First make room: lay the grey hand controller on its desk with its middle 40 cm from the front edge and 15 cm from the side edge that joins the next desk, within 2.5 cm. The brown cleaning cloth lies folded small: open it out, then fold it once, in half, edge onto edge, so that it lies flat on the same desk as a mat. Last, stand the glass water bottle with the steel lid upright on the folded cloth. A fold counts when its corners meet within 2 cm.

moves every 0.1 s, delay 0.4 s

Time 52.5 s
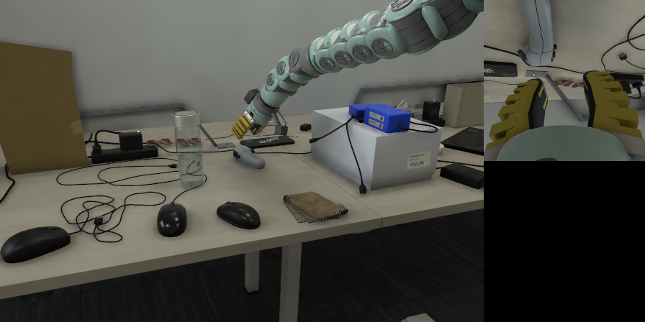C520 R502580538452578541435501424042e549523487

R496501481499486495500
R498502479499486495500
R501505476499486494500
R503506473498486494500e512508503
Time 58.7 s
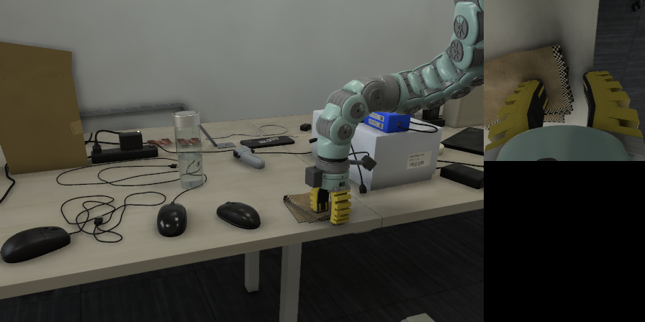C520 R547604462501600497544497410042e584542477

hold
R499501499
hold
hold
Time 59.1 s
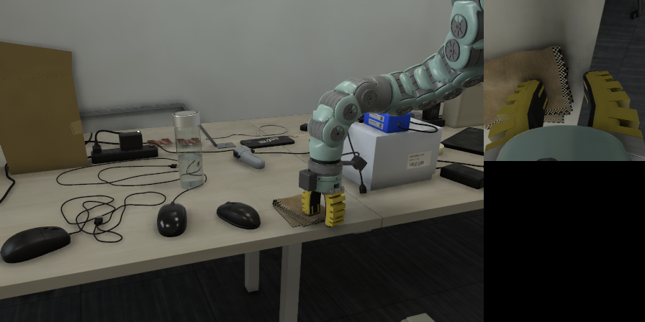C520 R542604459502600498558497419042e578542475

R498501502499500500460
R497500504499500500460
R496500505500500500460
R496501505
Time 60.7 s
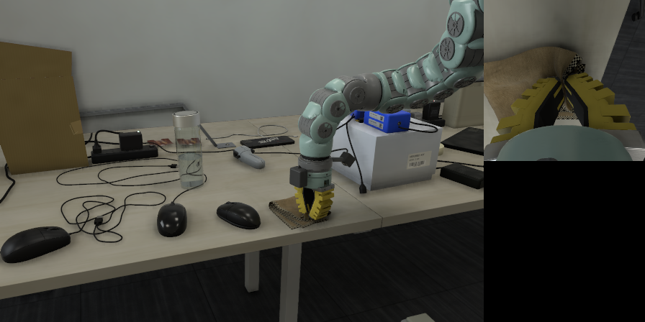C520 R539602463502600497559497419001e576542476

hold
R500500500
hold
hold
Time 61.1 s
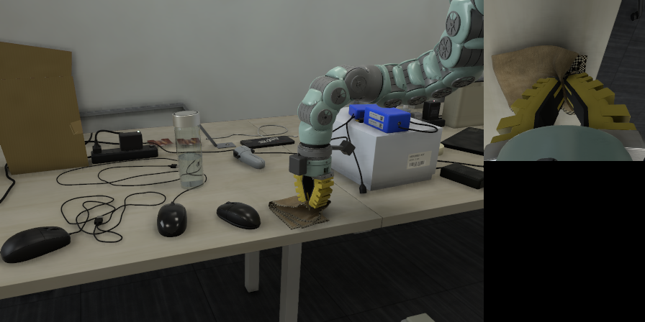C520 R538597463502600497559497419001e575539478

hold
R500507499
R501514498
R502518497
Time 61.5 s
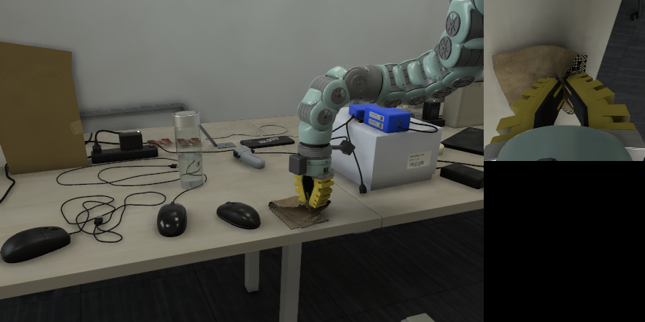C520 R538597463502600497559497419001e575539478

R502517498
R501510499
R501504499500500500500
hold
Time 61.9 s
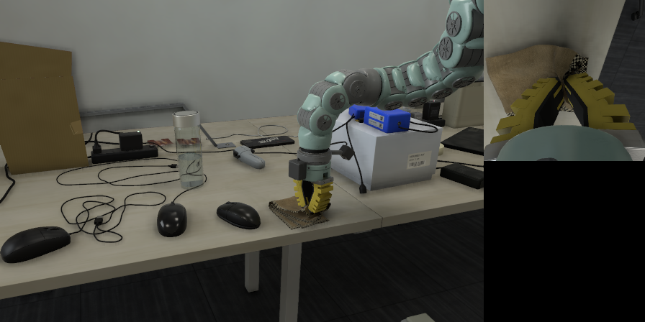C520 R538601463502600497559496419001e575541476

hold
hold
R500500500500500500540
hold
hold
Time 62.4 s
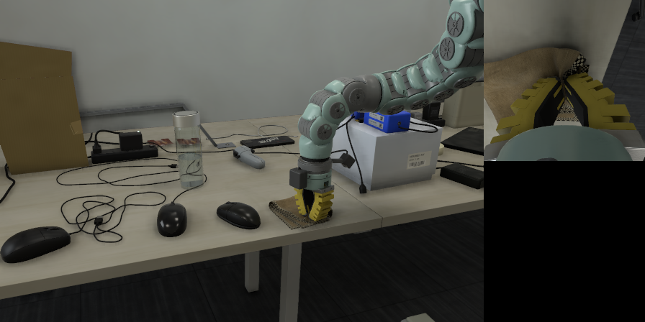C520 R539604462502600497559497419001e576542476

hold
hold
hold
R500501501
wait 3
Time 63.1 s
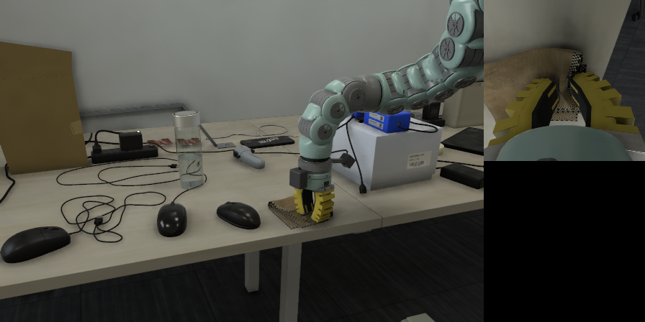C520 R539604462502600497559497419023e576542476

R501501499
R502501497
R503500496
R504500494
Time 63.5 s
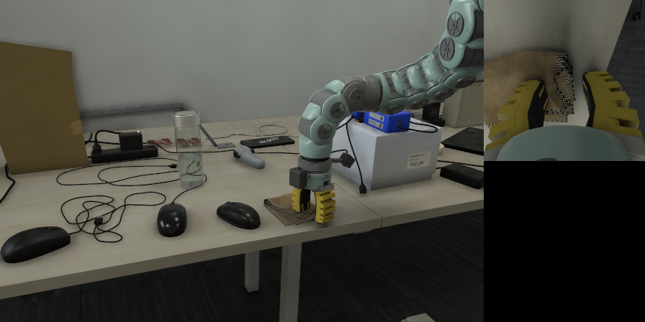C520 R538604463502600497559497419041e576542476

R505500494
R505500494
R504500494
R504500494
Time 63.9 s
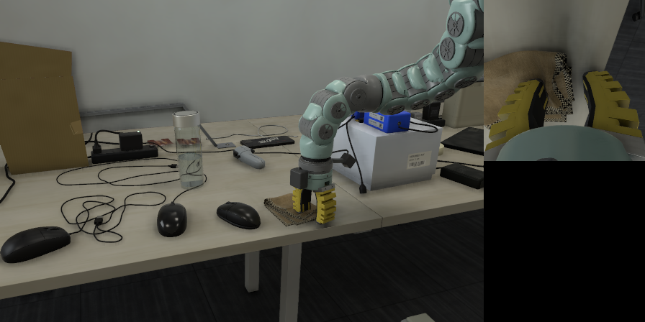C520 R539603462502600498559497419042e576542475

R503500495e500498501
hold
hold
hold
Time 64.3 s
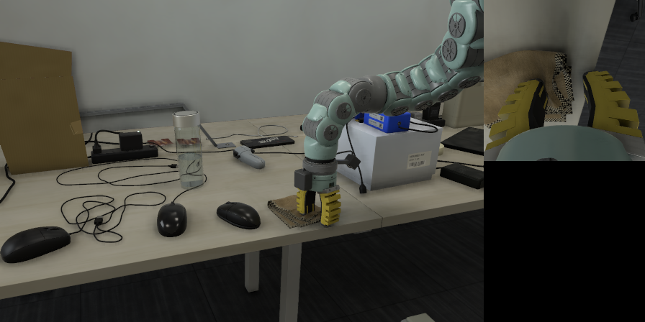C520 R541603459502600497559497419042e578543474

hold
hold
hold
hold
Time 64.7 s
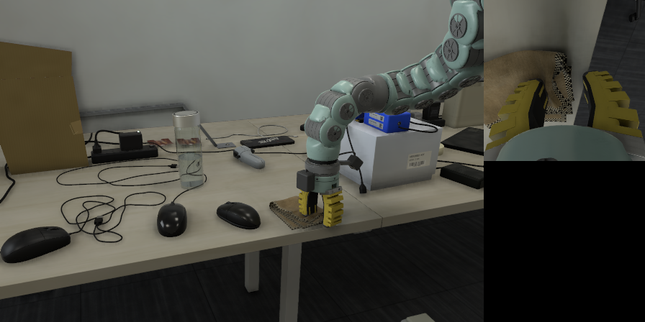C520 R542603458502600497559497419042e577542475

R499501502501500500460
R497502504502500501460
R496502505501500501460
R496501505
R497501505500500500462
R497502505
R497502505
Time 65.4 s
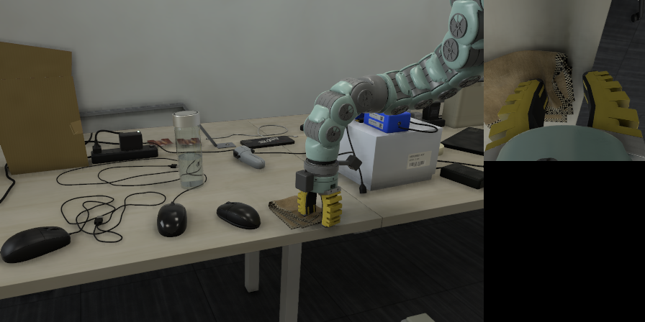C520 R541604459501600499559498419040e577542475

R497502505
hold
R500500502
R500494502
